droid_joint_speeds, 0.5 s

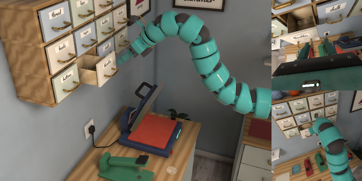R joints -70 31 30 17 -11 -37 1, 755 47 1508, 72 0 -70, 0 -100 0, 51. Torso joints 880. Camera 327 919 1944, 34 -79 -51, -92 -39 -2

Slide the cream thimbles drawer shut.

[0.08, 0.08, -0.20, -0.13, -0.34, 0.12, 0.13, 0.54, -0.001]
